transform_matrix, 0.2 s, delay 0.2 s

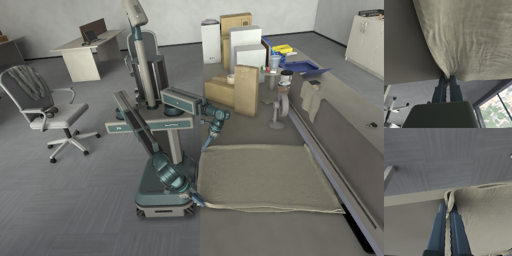R 750 360 20, -11 49 -87, -97 12 19, 6. L 351 365 21, 6 -50 -87, 100 2 6, 6. Camera 1442 432 848, -84 -10 -53, -5 99 -10
right matrix: -0.197 -0.974 -0.109 0.750 -0.865 0.121 0.486 0.360 -0.461 0.190 -0.867 0.020; gripper: 0.006
left matrix: 0.008 0.998 0.064 0.351 0.867 0.025 -0.497 0.365 -0.498 0.059 -0.865 0.021; gripper: 0.006

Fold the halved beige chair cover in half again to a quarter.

right matrix: -0.198 -0.974 -0.111 0.751 -0.867 0.121 0.484 0.361 -0.458 0.192 -0.868 0.062; gripper: 0.000
left matrix: 0.008 0.998 0.065 0.351 0.871 0.025 -0.490 0.364 -0.491 0.061 -0.869 0.063; gripper: 0.005
